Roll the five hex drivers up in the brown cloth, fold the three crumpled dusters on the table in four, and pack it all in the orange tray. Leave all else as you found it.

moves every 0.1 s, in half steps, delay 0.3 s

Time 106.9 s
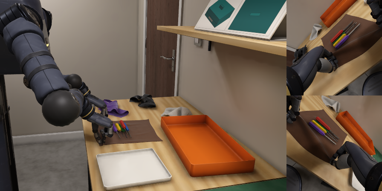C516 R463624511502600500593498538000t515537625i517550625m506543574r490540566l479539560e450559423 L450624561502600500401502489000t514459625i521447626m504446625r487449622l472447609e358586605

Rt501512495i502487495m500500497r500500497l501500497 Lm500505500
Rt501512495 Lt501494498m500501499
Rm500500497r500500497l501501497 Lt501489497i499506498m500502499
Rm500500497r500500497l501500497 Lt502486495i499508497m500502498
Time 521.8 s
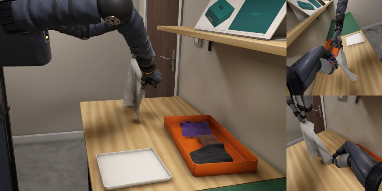C516 R503573546463583540573499568000t512543624i518551626m507545563r490543556l478542551e482491444 L491549587487596477441511580000t516460623i518446624m507455563r490457556l478458551e417526652

R493446487487504491500e479426507 L502524502491494517500
R495446490487504489500e478442500 L502526502491494517500i501515493
R494446494489506489500e479460490 L502526500489492517500
R492446501491508489500e483476487 L504528500487492519500
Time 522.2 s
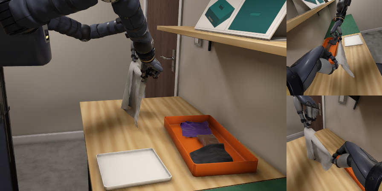C516 R503563540470589533573500568000t512543624i518552626m507545563r490543556l478542551e478475444 L491554587476592470437509577000t516460623i518446624m507455563r490457556l478458551e418529651

R491446507493512489500e489488487 L504528500487490521500
R493448514493514489500e495496492 L502530500487488521500
R493450520493514487500e498494502 L502530500487488521500
R492454522493512489500e497480516 L502532498485488519500
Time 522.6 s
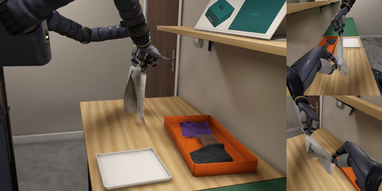C516 R502551540479594527577498564000t512543624i518552626m507545563r490543556l478542551e475469442 L491560586466585460432507573000t515460623i517446624m507455563r490457556l478458551e419532649

R492460524495512492500e496474526 L502532498485488519500
R492468528497514492500e500476532 L502530496485486519500
R494476526498514494500e502480532 L502528494485486517500
R496482522498512496500 L500524494487488513500
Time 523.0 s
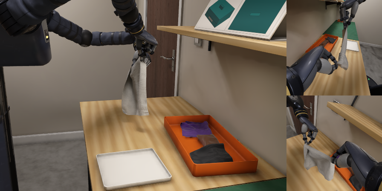C516 R501541543490596524583495556000t512543624i518552626m507545563r490543556l478542551e474465444 L491566585458574447425504566000t515460623i517446624m507455563r490457556l478458551e418537647

R497488518498510496500 L500520494489492511500
R497490514498508496500 L500518496491494509500
R497492510498506498500 L500512496494494506500
R500494506 L500508498496496504500
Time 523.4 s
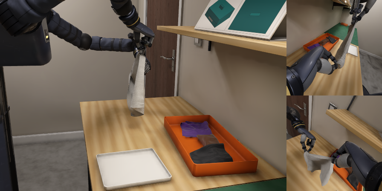C516 R500537549496597523587492548000t512543624i518552626m507545563r490543556l478542551e475462451 L492571584455563436419501558000t514459623i517446624m507455563r490457556l478458551e417541645

R500496504500502500500
R500496500
hold
hold
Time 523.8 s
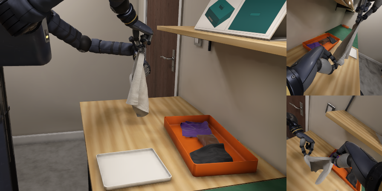C516 R500535551498598522589491545000t512543624i518552626m507545563r490543556l478542551e475461454 L492573583455557432417500555000t514459623i517446624m507455563r490457556l478458551e417542645

L498502500
hold
hold
L500500500
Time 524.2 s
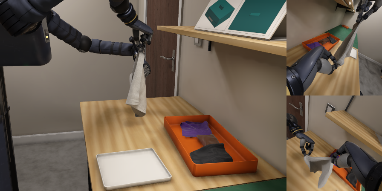C516 R500535551499597522589491545000t512543624i518552626m507545563r490543556l478542551e475461453 L492573583455557432417500556000t514459623i517446624m507455563r490457556l478458551e417542645

hold
hold
hold
hold
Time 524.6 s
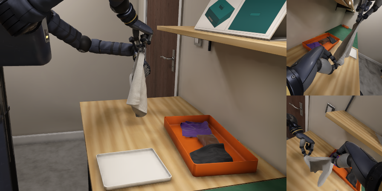C516 R500535551499597522589491545000t512543624i518552626m507545563r490543556l478542551e475461453 L492573583455557432417500556000t514459623i517446624m507455563r490457556l478458551e417542645

hold
hold
hold
hold
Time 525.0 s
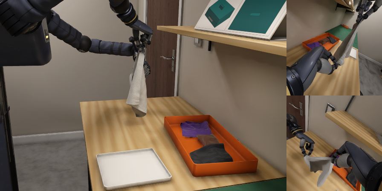C516 R500535551499597522589491545000t512543624i518552626m507545563r490543556l478542551e475461453 L492573583455557432417500556000t514459623i517446624m507455563r490457556l478458551e417542645

hold
hold
hold
hold
hold
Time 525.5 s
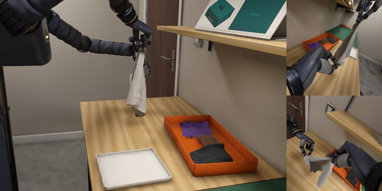C516 R500535551499597522589491545000t512543624i518552626m507545563r490543556l478542551e475461453 L492573583455557432417500556000t514459623i517446624m507455563r490457556l478458551e417542645

hold
L500502502
L502502504t502490496i501511496m500500502r500501502l500501501
L504504506t501501499i499500499m500501505r500502506l500501503
L506504506t501510501i498491501m500501509r500501506l501503506
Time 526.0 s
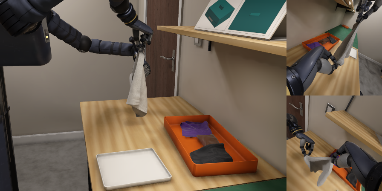C516 R500535551499597522589491545000t512543624i518552626m507545563r490543556l478542551e475461453 L492573583455558432417500556000t514459623i517446624m507455563r490457556l478458551e417542645

L506504506t500512502i498488502m500501505r500501507l501502507
L506504506
L505504508t500504501m500500502r500501503l500500502
L505504508l500500501
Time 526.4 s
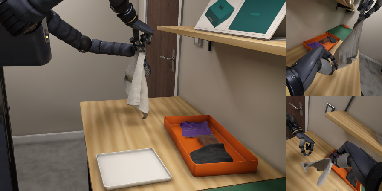C516 R500535551499597522589491545000t512543624i518552626m507545563r490543556l478542551e474461453 L493574585455557432417500556004t515466624i516439625m507456571r490459562l479461557e418542644

L504502506r500500501
L502502502m500500502
hold
L500500500
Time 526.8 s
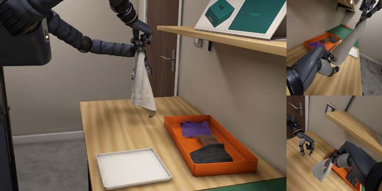C516 R500535551498597522589491545000t512543624i518552626m507545563r490543556l478542551e474461453 L494575586455557432417500556010t515471624i515436626m507456572r490460565l478461559e418543643

hold
hold
hold
hold
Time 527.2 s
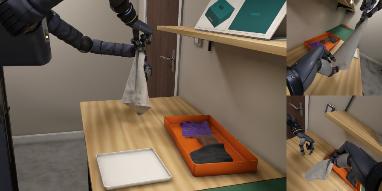C516 R500535551498597522589491545000t512543624i518552626m507545563r490543556l478542551e474461453 L494575586455558432417500556010t515471624i515436626m507456574r490460566l479461559e419543643

L500500500
Re513530489
Re526562478
Re530578476
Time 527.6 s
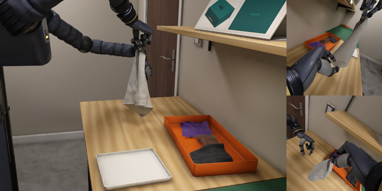C516 R500535551498597522589491545000t512543624i518552626m507545563r490543556l478542551e474461453 L494575586455558432417500556010t515471624i515436626m507456574r490460566l479461559e419543643

Re527580480
R500502500e525582486
Re521582489
Re517580493
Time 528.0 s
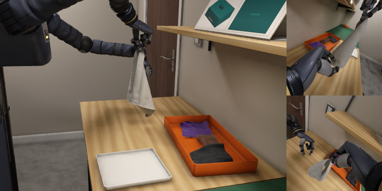C516 R500535550498597522589491545000t512543624i518552626m507545563r490543556l478542551e480475449 L494575586455558432417500556010t515471624i515436626m507456574r490460566l479461559e419543643

Re514584501
Re510580501
R500500500e508580507 Le500496502
Re505582512
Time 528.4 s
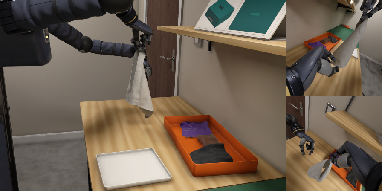C516 R499535551498597522589491545000t512543624i518552626m507545563r490543556l478542551e484493448 L494575587455558432417500556010t515471624i515436626m507456574r490460566l479461559e419543643

Re501582518
Re498582524
R500500500e496570522
Re497542516
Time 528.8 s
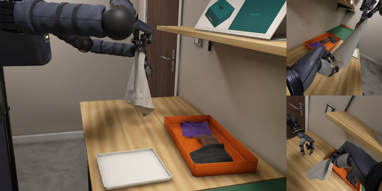C516 R500535551498597522589491545000t512543624i518552626m507545563r490543556l478542551e485510450 L494575586455557432417500556010t515471624i515436626m507456574r490460566l479461559e419542644

hold
hold
hold
hold
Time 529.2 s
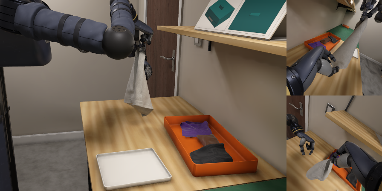C516 R500535551498597522589491545000t512543624i518552626m507545563r490543556l478542551e484520453 L494575587455558432417500556010t515471624i515436626m507456574r490460566l479461559e419542644

hold
hold
hold
hold
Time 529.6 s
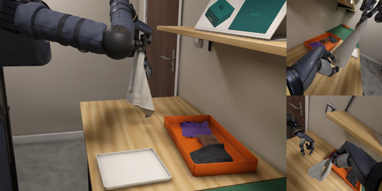C516 R500535551498597522589491545000t512543624i518552626m507545563r490543556l478542551e484520453 L494575586455558432417500556010t515471624i515436626m507456574r490460566l479461559e419542644

hold
hold
hold
hold
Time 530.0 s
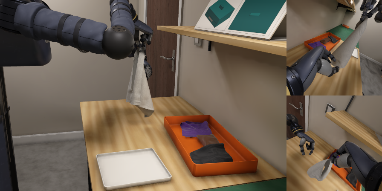C516 R500535551498597522589491545000t512543624i518552626m507545563r490543556l478542551e484519453 L494575586455558432417500556010t515471624i515436626m507456574r490460566l479461559e419542644

hold
hold
hold
hold
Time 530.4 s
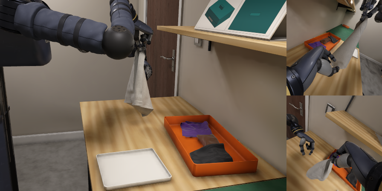C516 R500535551498597522589491545000t512543624i518552626m507545563r490543556l478542551e484519453 L494575586455558432417500556010t515471624i515436626m507456574r490460566l479461559e419542644

hold
hold
hold
hold
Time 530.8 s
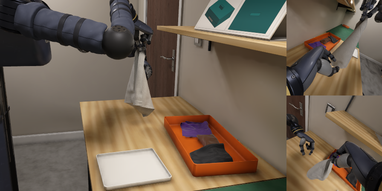C516 R500535551498597522589491545000t512543624i518552626m507545563r490543556l478542551e484519453 L494575586455558432417500556010t515471624i515436626m507456574r490460566l479461559e419542644

hold
hold
hold
hold
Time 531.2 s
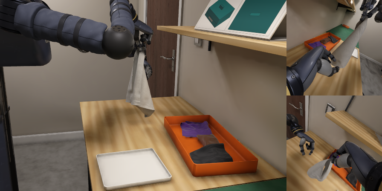C516 R500535551498597522589491545000t512543624i518552626m507545563r490543556l478542551e484519453 L494575586455558432417500556010t515471624i515436626m507456574r490460566l479461559e419542644

hold
R500500500500498500500 L502500500
R498500500500494498500 L504500498500498500500
R498500498500490498500 L506502498
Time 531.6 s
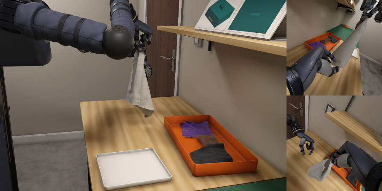C516 R500535551498597522589491545000t512543624i518552626m507545563r490543556l478542551e484519453 L494575586455558432417500556010t515471624i515436626m507456574r490460566l479461559e419542644

R498498498500486498500 L506502496498498502500
R498498498498484498500 L508502497498498502500
R498500500498480498500 L510502495
R496500500498478498500 L512504495498496500500
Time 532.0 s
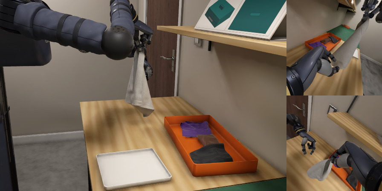C516 R499535551498597522586490551000t512543624i518551626m507545563r490543556l478542551e484520451 L495576586455557431416500555010t515471624i515436626m507456574r490460566l479461559e419543643

R496500500498474498500 L512504495498496502500
R496500500498472498500 L512504495498496502500
R496500500498474498500 L514504495
R496500498498474496500 L514506495498496502500
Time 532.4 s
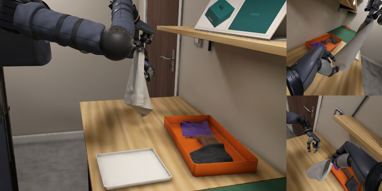C516 R499535551496598520576490564000t512543624i518551626m507545563r490543556l478542551e483520449 L498576585456555429415500553010t515471624i515436626m507456574r490460566l479461559e421543641

R494500500498472496500 L514504495498496502500
R494500500498472498500 L515504493498496502500
R496500500498472498500 L515504493498496500500
R496500500498472496500 L514504495498496500500
